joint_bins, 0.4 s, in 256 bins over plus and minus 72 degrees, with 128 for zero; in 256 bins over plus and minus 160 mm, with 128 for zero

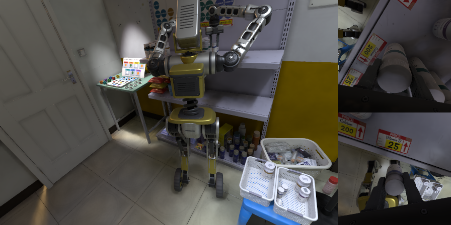R joints 139 37 -101 105 132 -100 56, 338 -132 1200, 1 0 -100, 20 -98 0, 31. L joints 129 -3 -120 47 -42 97 135, 506 8 1179, 0 0 -100, 100 5 0, 51. Torso joints 407. Base. Camera -890 -162 1448, 79 29 -53, 25 -96 -15

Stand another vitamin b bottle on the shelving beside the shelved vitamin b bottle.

128 128 128 128 128 128 128 1 128 128 128 127 128 128 128 154 128 128 128 128
